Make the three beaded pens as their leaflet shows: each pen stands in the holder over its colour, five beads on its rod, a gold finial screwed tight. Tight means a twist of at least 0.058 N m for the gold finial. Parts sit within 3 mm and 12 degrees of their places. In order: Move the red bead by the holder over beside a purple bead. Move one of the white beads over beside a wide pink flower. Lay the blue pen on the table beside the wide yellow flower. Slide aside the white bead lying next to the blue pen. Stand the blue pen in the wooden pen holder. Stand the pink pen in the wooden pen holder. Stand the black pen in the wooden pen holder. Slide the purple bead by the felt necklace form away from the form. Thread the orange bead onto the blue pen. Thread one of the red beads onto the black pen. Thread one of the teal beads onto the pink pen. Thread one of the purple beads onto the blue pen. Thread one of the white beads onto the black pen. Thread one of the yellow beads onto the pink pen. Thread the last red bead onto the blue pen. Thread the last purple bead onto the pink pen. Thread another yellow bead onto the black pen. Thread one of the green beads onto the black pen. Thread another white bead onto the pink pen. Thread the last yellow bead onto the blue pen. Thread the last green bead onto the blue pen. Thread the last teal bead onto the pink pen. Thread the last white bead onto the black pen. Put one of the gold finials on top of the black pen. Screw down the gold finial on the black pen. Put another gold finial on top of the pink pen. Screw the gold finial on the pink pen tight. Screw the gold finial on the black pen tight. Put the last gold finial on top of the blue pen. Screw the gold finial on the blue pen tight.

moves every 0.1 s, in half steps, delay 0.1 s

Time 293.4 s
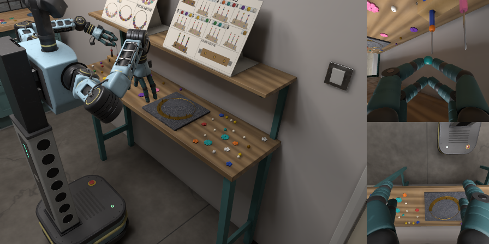C536 R457659524500600500433500574111t519434631i519566631m481566631r481434631e436632455 L394677711587549502497500600009t518513631i519488631m481493629r481507629e289649661

L491516608502472496500
L493516568
L497510530502490498500
hold
Lt501496499i500506498m500501500r500500499
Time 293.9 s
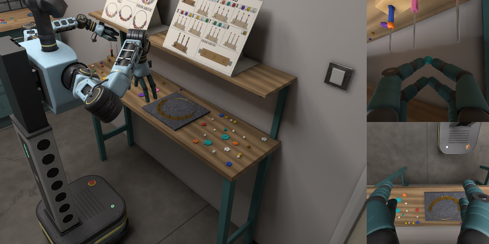C536 R457659524500600500433500574111t519434631i519566631m481566631r481434631e436632455 L393679728587547515483500599009t518513631i519488631m481493629r481507629e293651663

Li500505498m500499500r500501500
Lm500500499
L501500494500492502500
L501500490500484504500i500506498m500501500
L501500486499478506500
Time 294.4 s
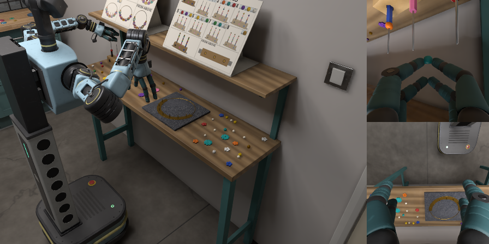C536 R457659524500600500433500574111t519434631i519566631m481566631r481434631e436632455 L393679728587547516482500598010t519513631i519487631m481493629r481508629e293651663

L502500484497476506500
L502502484497476506500
L502502484498478504500
L501500486500478504500
L502502484498476504500
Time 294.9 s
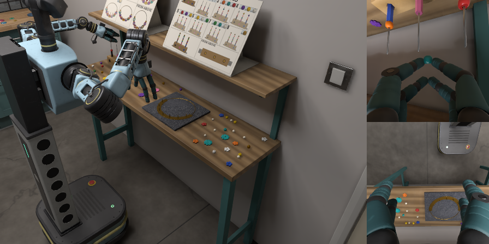C536 R457659524500600500433500574111t519434631i519566631m481566631r481434631e436632455 L394680726581551529466500594010t519513631i519487631m481493630r481508630e290649661

L502500484498476504500
L503500486498476504500
L503500486498476504500
L503502488498476504500
L501500490
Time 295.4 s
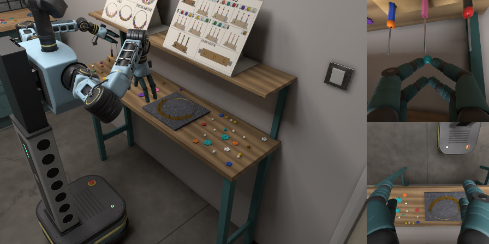C536 R457659524500600500433500574111t519434631i519566631m481566631r481434631e436632455 L394680723574553542451500587010t519513631i519487631m481493630r481508630e288648660

L501498494500490502500
L498498496
hold
Lt499497499i501506498
Li501506498
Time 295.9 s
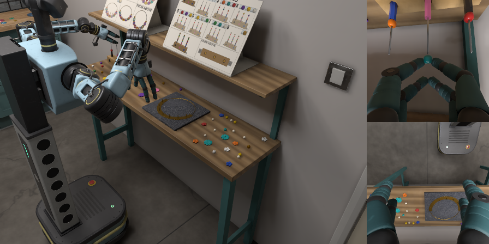C536 R457659524500600500433500574111t519434631i519566631m481566631r481434631e436632455 L394680722569555547444500583010t519513631i519487631m481493630r481508630e289648660

Li501506498
Li502506498
L500500500i502506498
L500502500500500498500i502506498
L502506500i501506498
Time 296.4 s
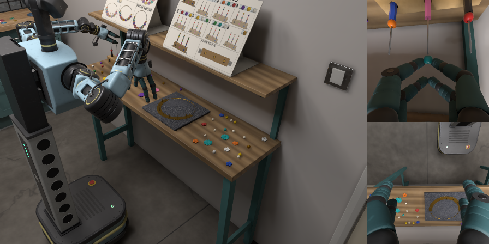C536 R457659524500600500433500574111t519434631i519566631m481566631r481434631e436632455 L394681722569555547444500583010t518513631i519487631m481493630r481508630e289648660

L502506500i501506498
L500506500i501506498
Li501506498
Li501506498
Li501506498
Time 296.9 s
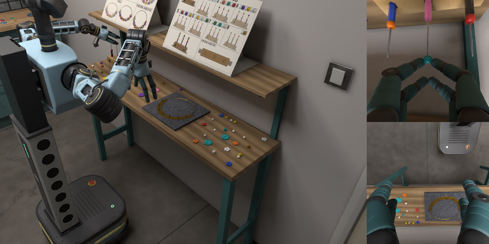C536 R457659524500600500433500574111t519434631i519566631m481566631r481434631e436632455 L395682723570554547444500583010t518513631i519487631m481493630r481508630e289649661

Li501506498
L500498498i501506498
Li501506498
Li501506498
L498502498i501506498
L498518496i501506498
L498536496i501506498
L498550496i501506498
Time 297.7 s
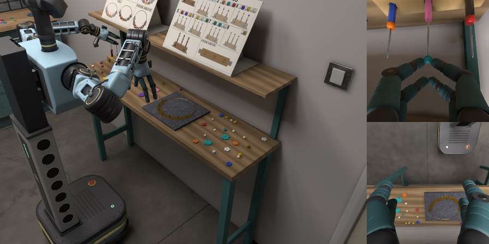C536 R457659524500600500433500574111t519434631i519566631m481566631r481434631e436632455 L395683722570554547444500583010t518513631i519487631m481493630r481508630e289649661

L496554498i501506498
L496554496i501506498
L496550496i501506498
L498542496i501506498
L498532498i501506498
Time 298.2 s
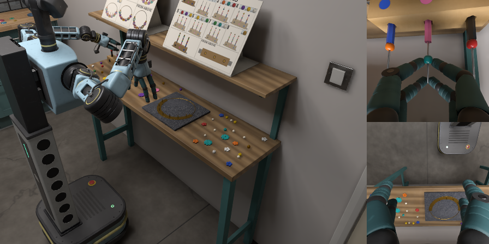C536 R457659524500600500433500574111t519434631i519566631m481566631r481434631e436632455 L394694722570554547444500583010t518513631i519487631m481493630r481508630e290651661

L498520498i501506498
L498510498t500498499i501505498
Lt500499500i500502500
Lt500501500i500499500m500499500r500501500
Lt500503500i500496500m500496500r500504500
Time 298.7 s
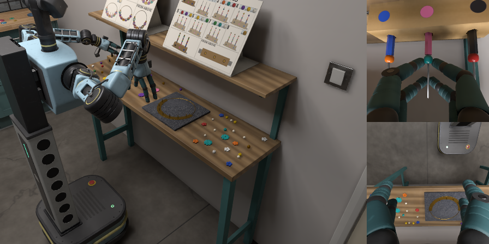C536 R457659524500600500433500574111t519434631i519566631m481566631r481434631e436632455 L394698722570554547444500583011t518514631i519487632m481493630r481508630e290651661

Lt500505500i500495500m500494500r500506500
Lt500507500i500493500m500490501r500509501
Lt500504500i500496500m500491501
Lr500506501
L496498498m500496501
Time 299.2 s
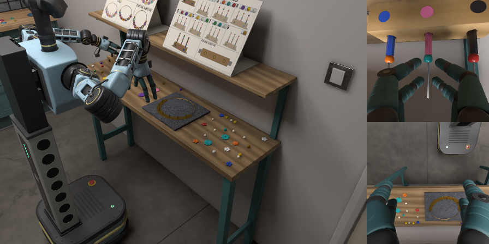C536 R457659524500600500433500574111t519434631i519566631m481566631r481434631e436632455 L394698722570554547444500583024t518520631i519481632m481483630r481517630e290651661

L477496486
L456494473t500502500i500497500m500496501r500504501
L438498474498506504500m500497500r500503500
L429506485495512508500
L423518508493520513500r500501500
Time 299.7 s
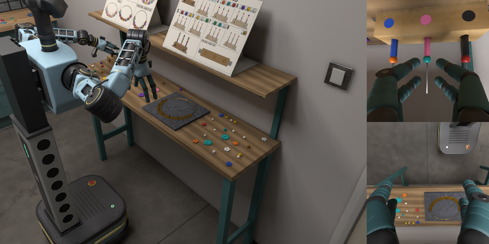C536 R457659524500600500433500574111t519434631i519566631m481566631r481434631e436632455 L389698719570555546444500583027t518521631i519479632m481479631r481521631e285648658

L421526530490528517500
L419532546488536521500
L418534554488540523500
L420534554490542523500
L424530553492540521500
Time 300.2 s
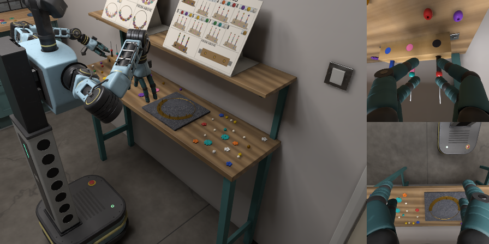C536 R457659524500600500433500574111t519434631i519566631m481566631r481434631e436632455 L372704725569567529461500592029t518522631i519478632m481478631r481522631e283647656

L446522535496530516500
L470510517
hold
hold
hold
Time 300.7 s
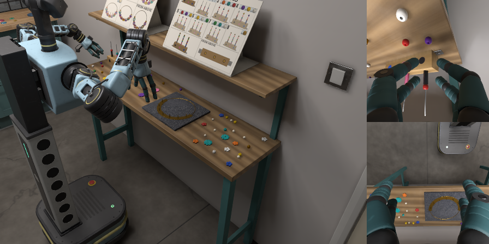C536 R457659524500600500433500574111t519434631i519566631m481566631r481434631e436632455 L362708731566574513479501598029t518522631i519478632m481478631r481522631e288650660

hold
L500518498501500486500
L500534498505500472500
L500546498508500465500
L498546500508498465500
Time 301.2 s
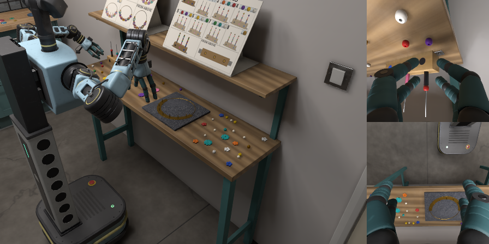C536 R457659524500600500433500574111t519434631i519566631m481566631r481434631e436632455 L363711731570570514480501598029t518522631i519478632m481478631r481522631e288651660

L498542502507498473500
L500536502506498481500
L502528500
L502522498
L502512498
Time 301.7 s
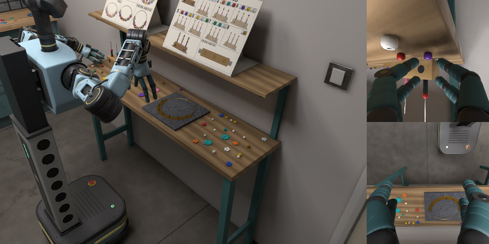C536 R457659524500600500433500574111t519434631i519566631m481566631r481434631e436632455 L363719732582555517479501598029t518522631i519478632m481478631r481522631e289655660

hold
L500502498
hold
Lt500494500i500506500m500505500r500495500
hold
Lt500494500i500506500m500505500r500495500
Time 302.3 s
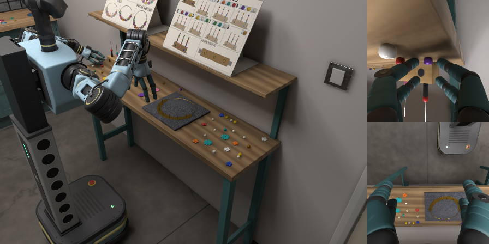C536 R457659524500600500433500574111t519434631i519566631m481566631r481434631e436632456 L364720732582555517479501598027t518521631i519478632m481479631r481521631e290655660

Lt500494500i500507499m500505500r500495500
Li500507499m500505500r500495500
Lt500498500i500504499m500501500r500498500
Lt501495498i500509497m500507498r500493498
Lt501492497i500514495m500511496r500489496
